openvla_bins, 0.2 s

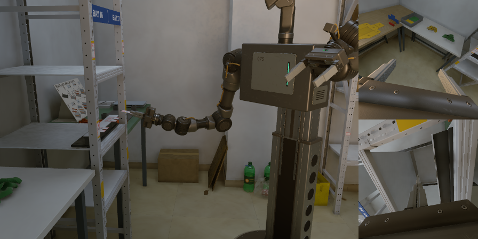R -260 -36 1764, -97 -25 1, -24 94 26, 0. L 356 -116 919, -77 63 -12, -34 -23 91, 110. Base. Camera 1380, 0 -97 -25

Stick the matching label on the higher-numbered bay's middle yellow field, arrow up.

130 116 165 129 126 133 1 128 128 128 128 128 128 255 128 128 128
